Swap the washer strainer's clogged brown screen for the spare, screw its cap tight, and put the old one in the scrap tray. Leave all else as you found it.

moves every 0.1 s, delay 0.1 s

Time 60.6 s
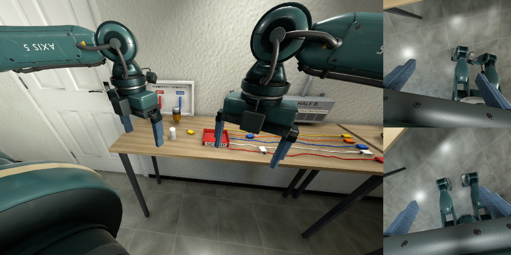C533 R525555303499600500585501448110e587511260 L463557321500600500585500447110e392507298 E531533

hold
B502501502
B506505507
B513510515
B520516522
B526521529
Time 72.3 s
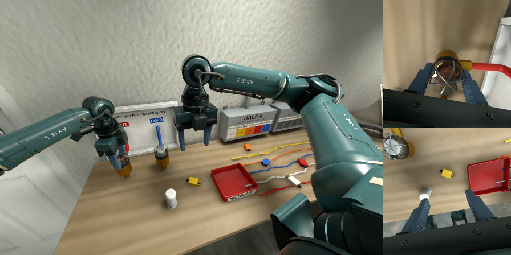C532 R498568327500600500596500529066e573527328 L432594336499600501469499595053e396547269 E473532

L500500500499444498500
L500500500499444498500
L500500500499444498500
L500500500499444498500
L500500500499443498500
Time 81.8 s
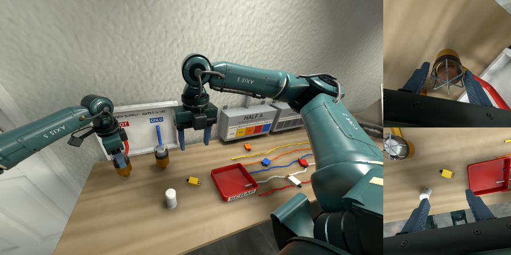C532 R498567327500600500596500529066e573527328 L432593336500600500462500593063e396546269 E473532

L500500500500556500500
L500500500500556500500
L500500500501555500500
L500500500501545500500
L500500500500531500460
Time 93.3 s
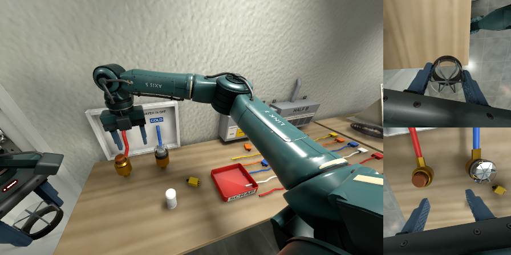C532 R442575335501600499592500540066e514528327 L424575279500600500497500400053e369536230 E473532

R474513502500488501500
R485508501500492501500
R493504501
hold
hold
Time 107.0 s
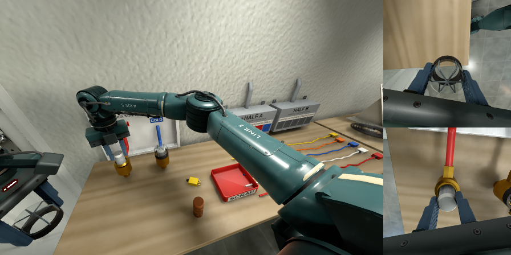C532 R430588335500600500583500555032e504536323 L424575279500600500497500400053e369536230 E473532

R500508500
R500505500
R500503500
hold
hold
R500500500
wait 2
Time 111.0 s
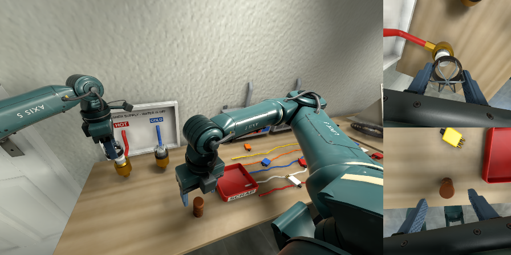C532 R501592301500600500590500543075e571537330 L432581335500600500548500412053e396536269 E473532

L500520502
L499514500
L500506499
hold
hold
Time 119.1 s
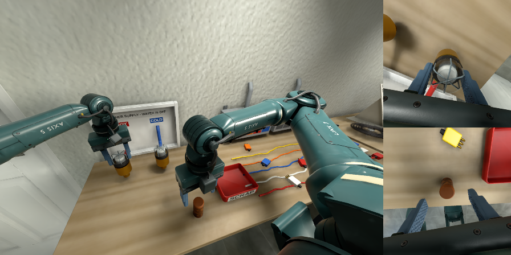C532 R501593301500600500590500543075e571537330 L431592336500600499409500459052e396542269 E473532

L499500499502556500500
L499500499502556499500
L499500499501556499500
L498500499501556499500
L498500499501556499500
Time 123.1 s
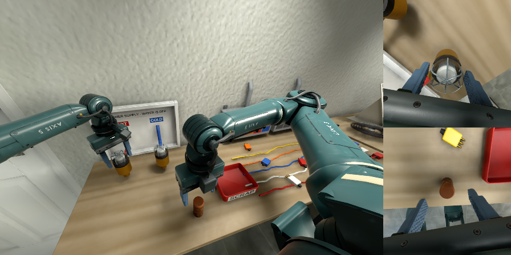C532 R501592301500600500590500543075e571537330 L431592336500600500444500417063e396541269 E473532

L500500500500456500500
L500500500499468500460
L500500500499483500460
L500500500500495500460
L500500500500500500460
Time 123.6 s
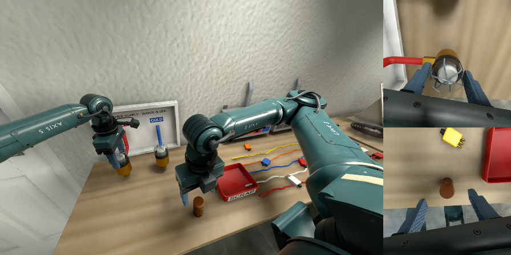C532 R501592301500600500590500543075e571537330 L431592336500600500511500401055e396541269 E473532

L500500500500500500490
L500500500501500500490
L500500500500500500490
hold
hold
L500500500500506500500
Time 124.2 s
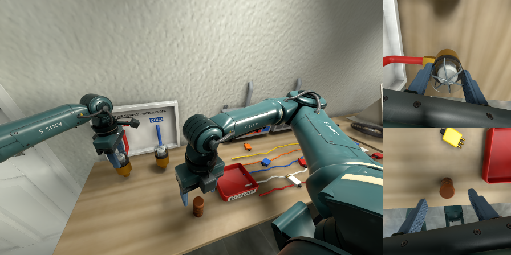C532 R501592301500600500590500543075e571537330 L431592336500600500512500401053e396541269 E473532

L500500500501515500500
L500500500501532500500
L500500500501547500500
L500500500501554500500
L500500500502556500500
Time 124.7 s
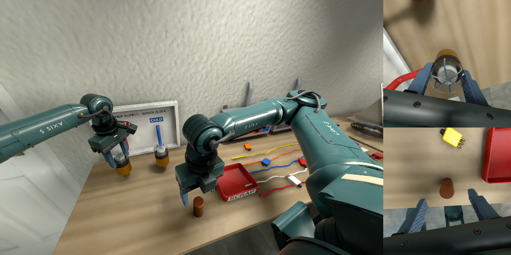C532 R501592301500600500590500543075e571537330 L431592336500600499449499414053e396541269 E473532

L500500499502556500500
L500500499502556499500
L500500499502556499500
L499500499502557499500
L499500499501557499500
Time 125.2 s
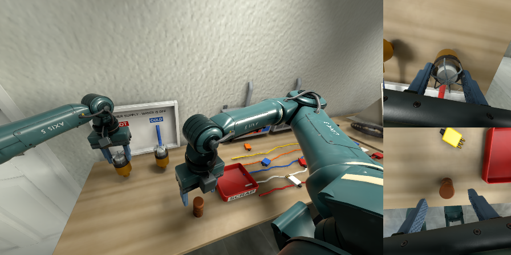C532 R501592301500600500590500543075e571537330 L431592336499600499400499501053e396541269 E473532

L499500499501556499500
L499500499501556499500
L498500499501556499500
L498500499501555499500
L498500499501556499500
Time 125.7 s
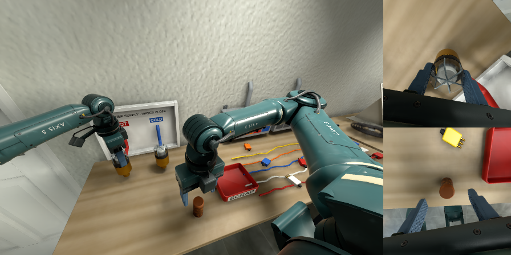C532 R501592301500600500590500544075e571537330 L432592336499600500451500587053e396542269 E473532

L498500499501556499500
L497500499501556499500
L497500500501556499500
L497500500501556500500
L497500500501555499500
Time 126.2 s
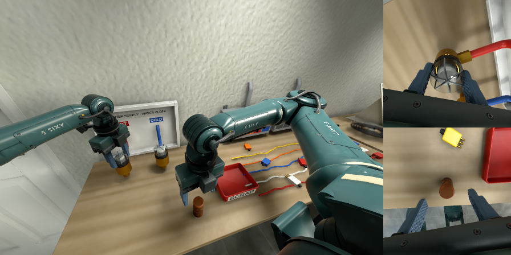C532 R501592301500600500590500543075e571537330 L432592336500600499551501586053e396542269 E473532

L498500501501555499500
L498500501502556499500
L498500501502554499500
L498500501502544499500
L498500501502531499510
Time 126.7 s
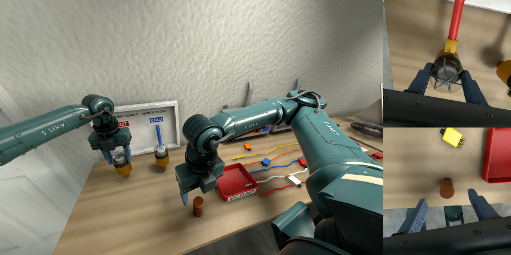C532 R501592301500600500590500543075e571537330 L432593335499600499600501506053e396543269 E473532

L499500501501512499500
L499500501501492499500
L500500501501470499500
L500500500500453499500
L500500500499445499500
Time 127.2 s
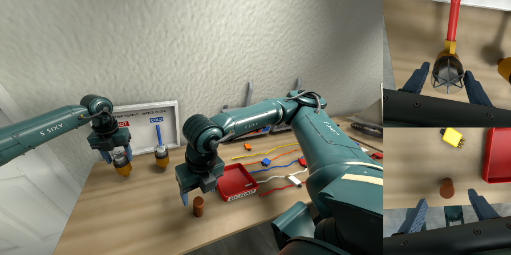C532 R501592301500600500590500543075e571537330 L431593336500600500594500534063e396543269 E473532

L500500500499444499500
L501500500500444500500
L500500500500444500500
L500500500499444500500
L500500500499444499500e500496500
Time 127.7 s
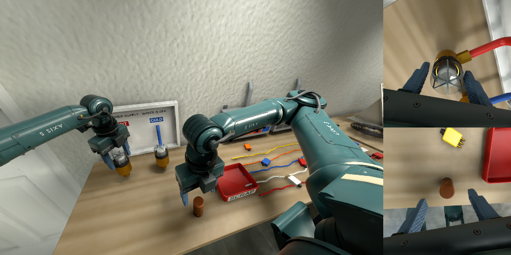C532 R501592301500600500590500543075e571537330 L431593336500600500528500596063e396543269 E473532

L500500500499444500500
L499500500499443500500
L500500500500444500500
L500500500500444500500
L500500500499444499500
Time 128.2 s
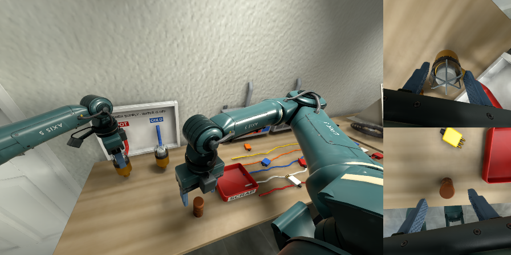C532 R501592301500600500590500544075e571537330 L431593336500600500424500565063e396542269 E473532

L500500500499444499500
L500500500499444500500
L500500500499444500500
L501500500500444500500
L500500500500444500500
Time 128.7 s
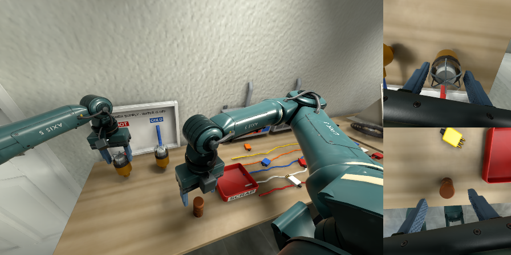C532 R501592301500600500590500544075e571537330 L431593336500600500406500466063e396542269 E473532

L500500500499444500500
L500500500499446499500
L500500500499455500500
L500500500499469500460
L500500500500489500460
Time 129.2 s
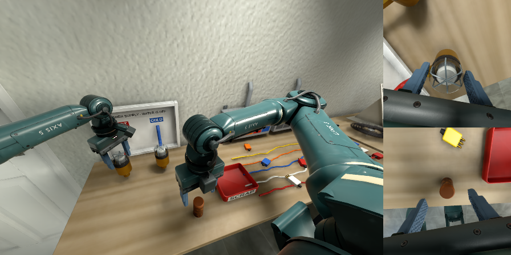C532 R501592301500600500590500543075e571537330 L431593336500600500465500406063e396541269 E473532

L500500500500508500460
L500500500500530500460
L500500499501547500490
L500500499501554500490
L500500499501556500490
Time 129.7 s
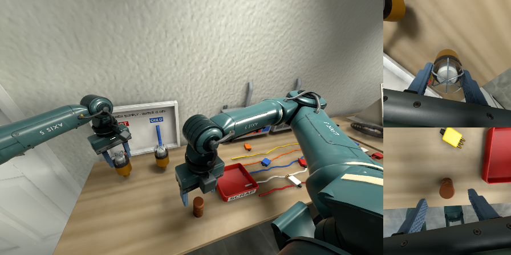C532 R501592301500600500590500543075e571537330 L431593336500600500419500441053e396542269 E473532

L499500499501557500500
L499500499501556500500
L499500499502556500500
L499500499502556500500
L499500499501556500500
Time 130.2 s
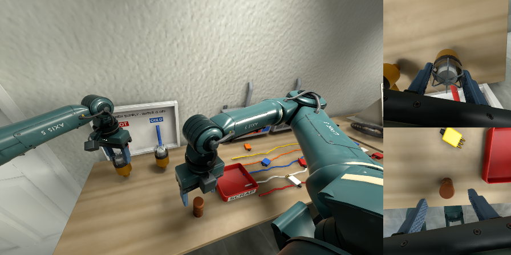C532 R501592301500600500590500544075e571537330 L432593336500600500408500540053e396542269 E473532

L498500499501556500500
L498500499501556500500
L498501499501556500500
L498501499501556500500
L498501499502556500500
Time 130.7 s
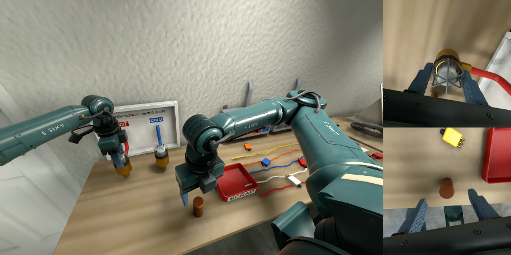C532 R501592301500600500590500544075e571537330 L432593336500600499477501597053e396542269 E473532

L497501500502556500500
L497501500502556500500
L498501500502551500500
L498500501502544500500
L498500501502538499500
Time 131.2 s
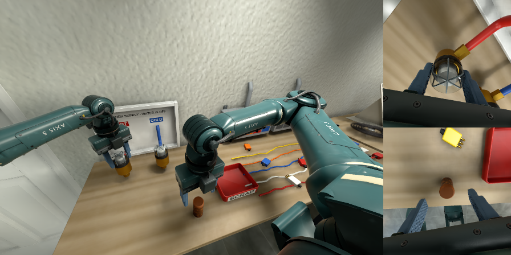C532 R501592301500600500590500544075e571537330 L432593335500600498569501573053e396543269 E473532

L498500501502533499500
L498500501502528499500
L498500501502523499500
L499500500501516499500
hold
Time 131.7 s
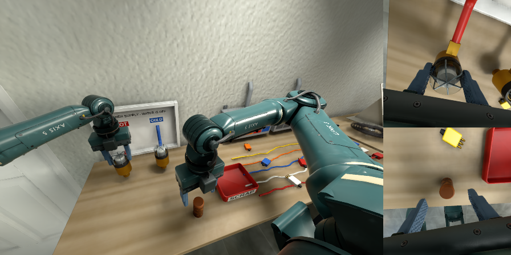C532 R501592301500600500590500543075e571537330 L431593336500600499595501531053e396543269 E473532

L499500499501504499500
hold
L500500500500500500500
hold
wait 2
L500500500500500500522
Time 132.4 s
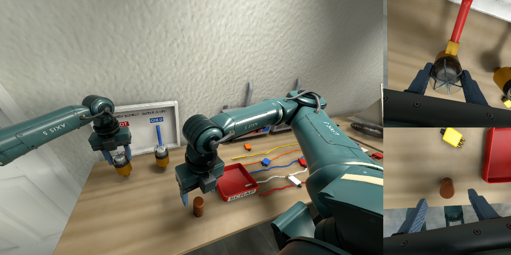C532 R501592301500600500590500543075e571537330 L432593336500600499595501531053e397543270 E473532

hold
hold
hold
R500500500500500500477 L500500500500500500510
R500505500 L499495499500501500500
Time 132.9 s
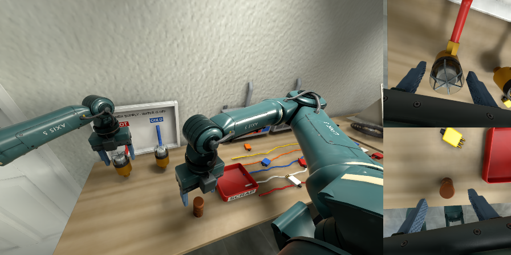C532 R501592301500600500590500544075e571537330 L432593336500600499595501531075e397543270 E473532

R500511500 L499489499501503499500
R500517500 L500478499
R500521500 L500468498
R500520500 L495465491
R500515499500500500477 L488468481
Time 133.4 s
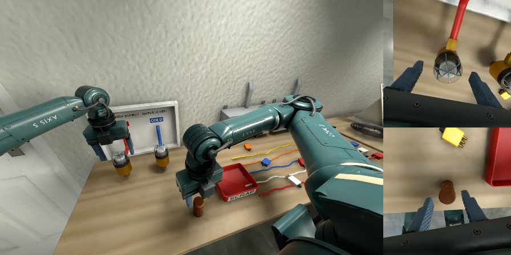C532 R501600301500600500590500543052e571542331 L431582335500600500596499528085e395537268 E473532

R500509499 L481474469
L476481460
L474486456e468494463
L474487456e471487459
L476488459e476489461
